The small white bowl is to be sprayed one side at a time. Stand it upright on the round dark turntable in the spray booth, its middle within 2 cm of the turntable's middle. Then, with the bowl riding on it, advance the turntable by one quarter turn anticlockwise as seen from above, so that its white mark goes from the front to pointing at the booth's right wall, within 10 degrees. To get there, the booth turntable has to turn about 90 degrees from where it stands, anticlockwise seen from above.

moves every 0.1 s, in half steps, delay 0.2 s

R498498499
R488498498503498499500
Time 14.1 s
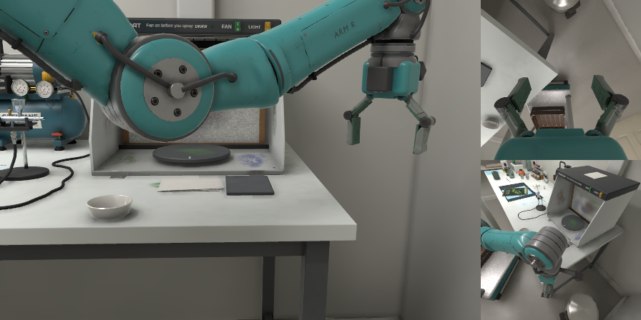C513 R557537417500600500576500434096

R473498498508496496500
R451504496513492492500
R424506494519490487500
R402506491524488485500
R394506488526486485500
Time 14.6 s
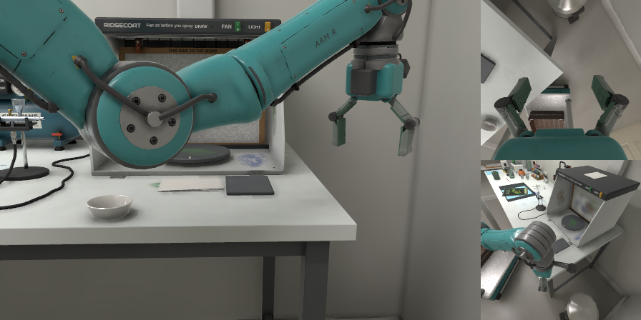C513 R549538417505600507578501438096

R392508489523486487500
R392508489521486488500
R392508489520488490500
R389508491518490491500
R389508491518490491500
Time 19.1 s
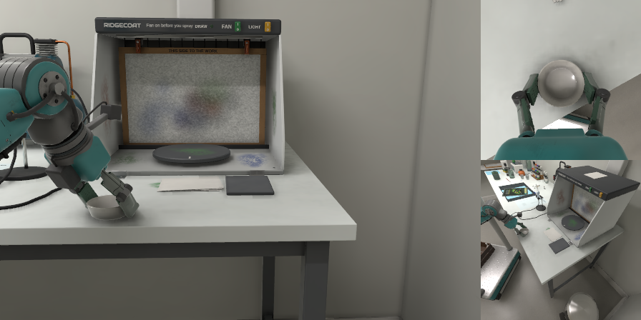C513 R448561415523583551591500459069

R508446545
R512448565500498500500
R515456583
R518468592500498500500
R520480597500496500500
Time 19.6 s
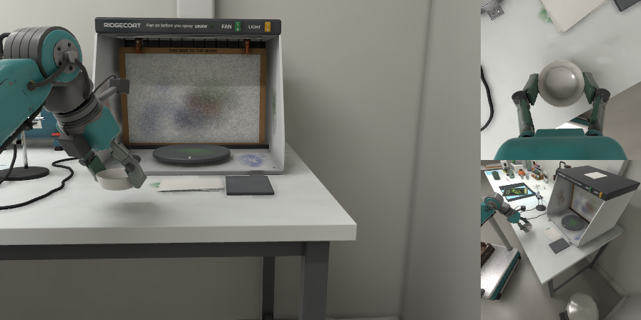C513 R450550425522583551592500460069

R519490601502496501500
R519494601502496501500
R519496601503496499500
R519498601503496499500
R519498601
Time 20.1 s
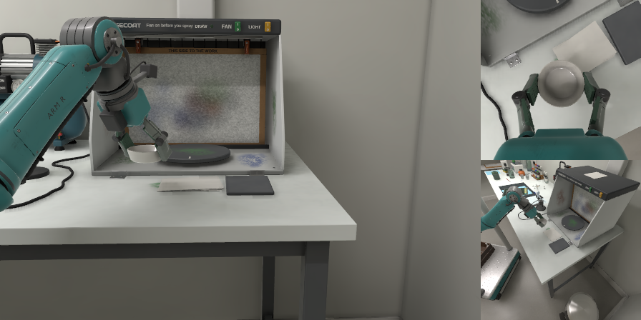C513 R456546452521583551593500463069

R521498602500496500500
R521498602
R519498601502496501500
R519500597503496499500
R518504592503496499500
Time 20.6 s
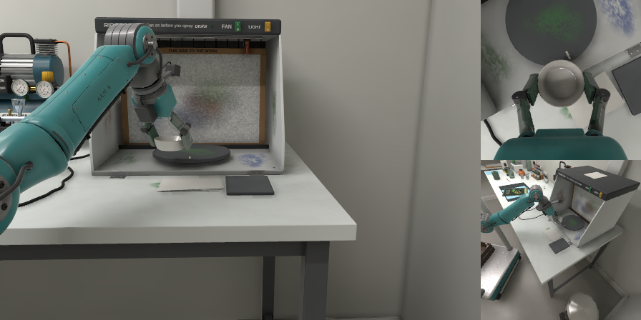C513 R462546481519584552594500466069

R516508585
R515512575
R512510552
R506508532
R502504513
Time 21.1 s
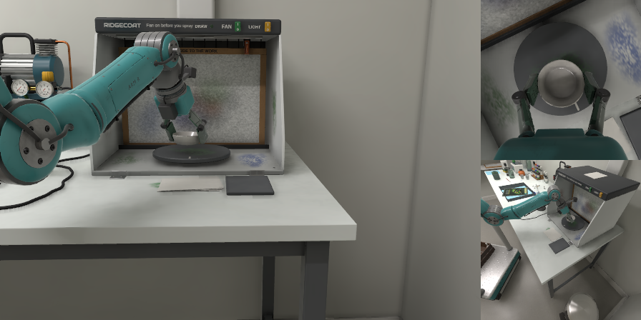C513 R467548505518583552595500468069

hold
hold
R501508496
R501518496
R501518496
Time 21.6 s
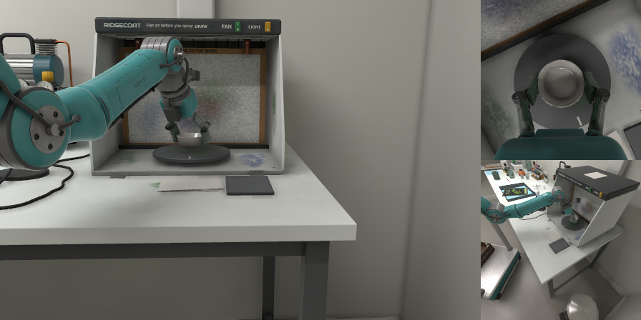C513 R468549510518583553595500468069

R499508497500500500527
R499502497
hold
R501496498
hold
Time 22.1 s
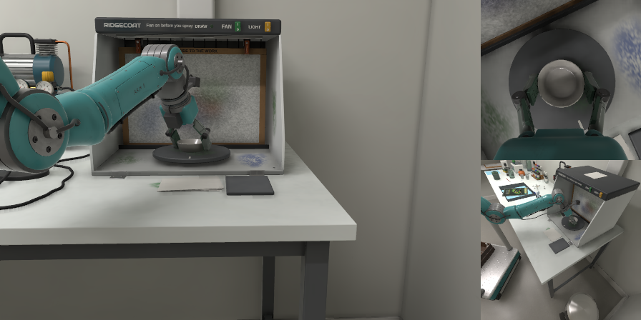C513 R468553510518583553595500468070

hold
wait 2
R496490486
R490482472
R485476457
R480472451500500500460
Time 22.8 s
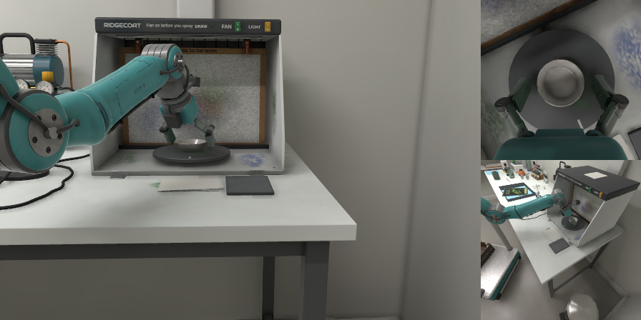C513 R468552509518583553595500468096

R469480454500500500460
R459490463500500500460
R458502474
R464508482
R480510491500500500460
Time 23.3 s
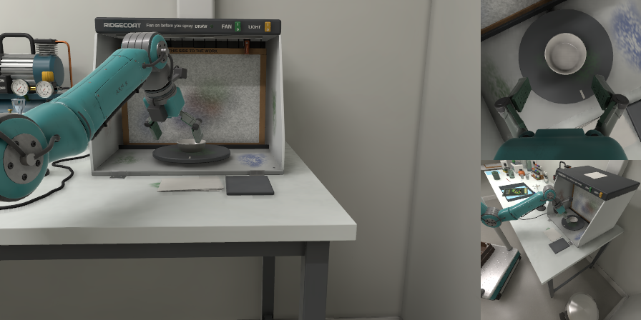C513 R461548498518583553595500468096

R492512497500500500460
R498506499500500500460
R500500500500500500460
R500496500500500500460
R501496498500500500461
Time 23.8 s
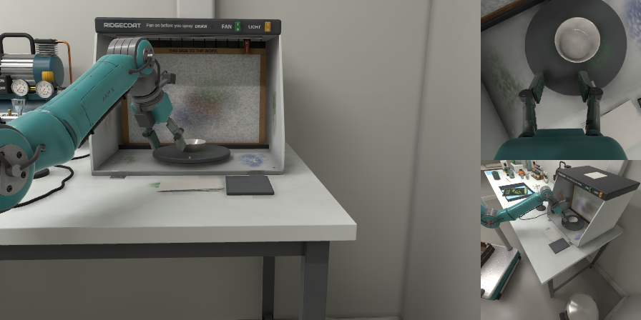C513 R456551496518583553595500468053

hold
hold
hold
hold
hold
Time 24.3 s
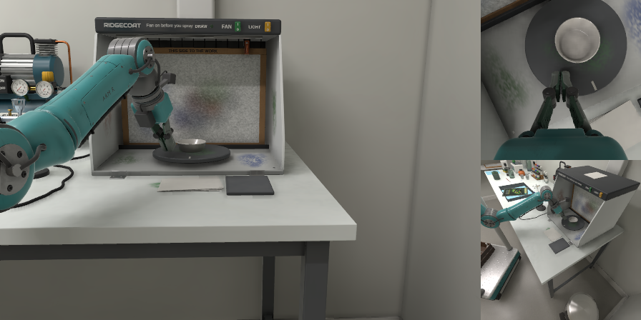C513 R456551496518583553595500468000

hold
hold
R501496498
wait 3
R498504499
R498510499
R498512499
R501508498
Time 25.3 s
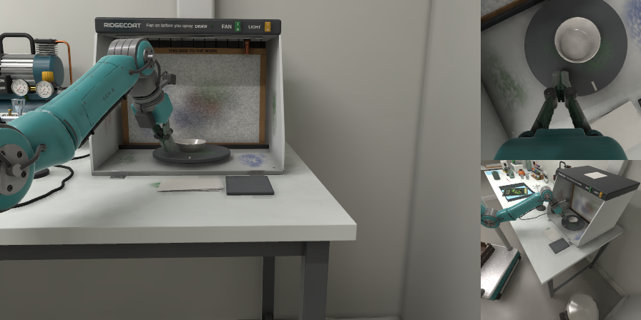C513 R456552496518583553595500468000

R507502492
R516504484
R527504482
R536504480
R544504483500500500500
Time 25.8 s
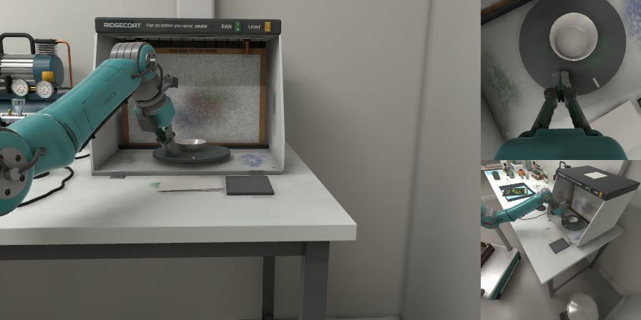C513 R458553494518583553595500468000

R546504488
R546504494
R546504501
R545504504
R543504510
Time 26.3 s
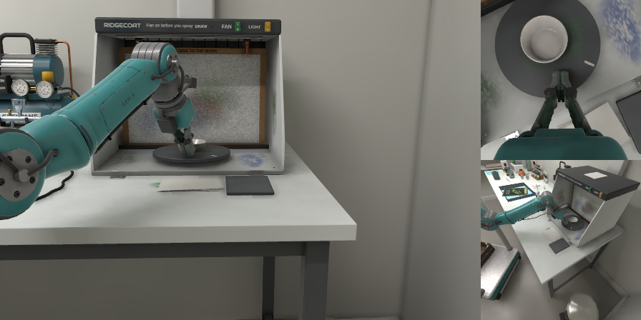C513 R470553492518583554595500468000

R541504518
R537504521
R527504520
R518504515
R510504508
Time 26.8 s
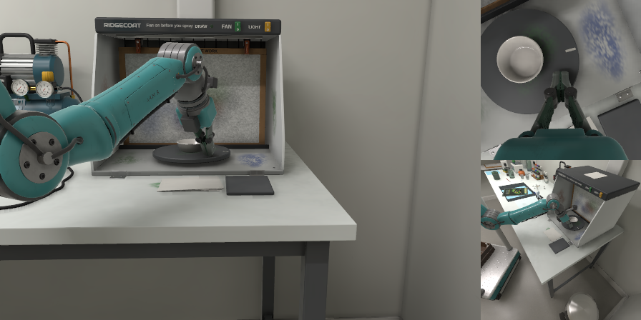C513 R481553496518583553595500468000

hold
hold
hold
R501494496
R500484494498500499540
R495468484500500500540
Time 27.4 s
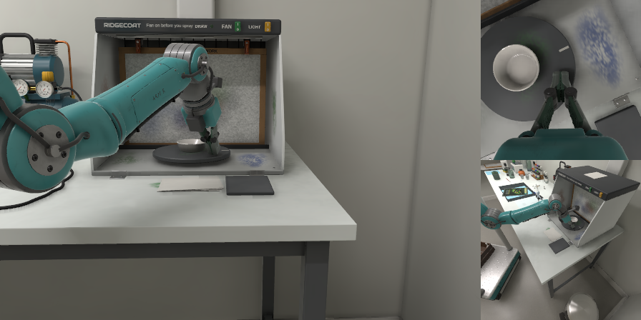C513 R483553498518582554595500468000

R489456469500500500540
R483456448500500500540
R478460432500500500540
R476466420500500500540
R475474416499500502540
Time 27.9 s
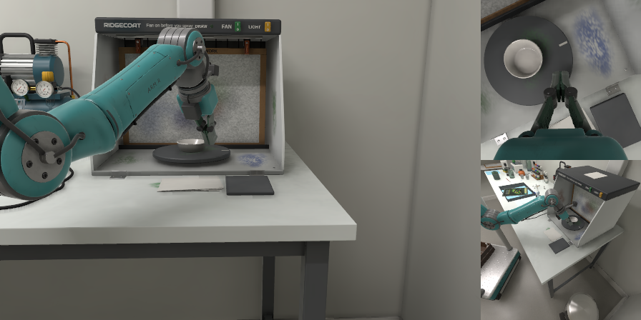C513 R480545491518583553595500468003

R478480427499500502540
R483486448500500500540
R490492472498500499540
R497496491498500499531
hold
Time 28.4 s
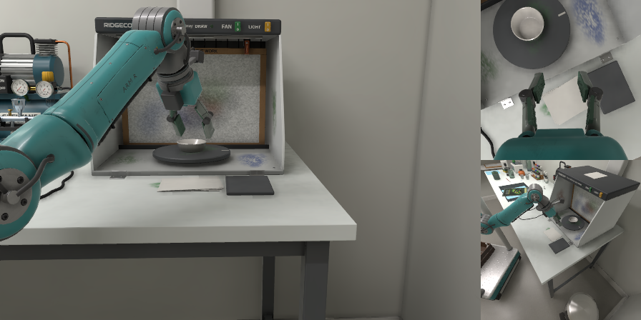C513 R474539473518582554595500468065

hold
R499498497
hold
hold
hold
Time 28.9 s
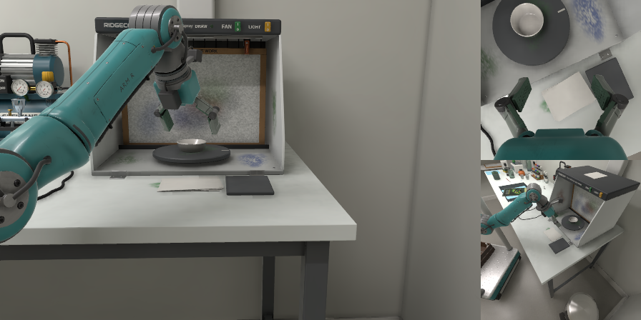C513 R474538472518583553595500468095

hold
hold
hold
hold
hold
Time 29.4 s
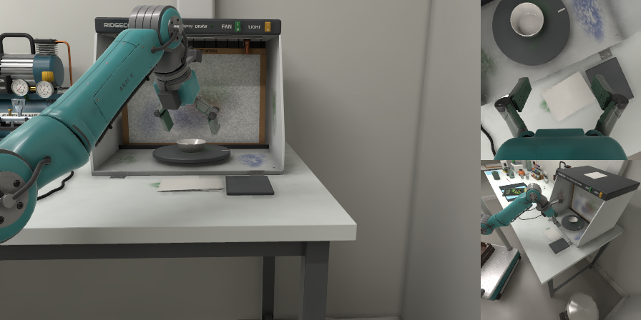C513 R474539472518583553595500468095

done
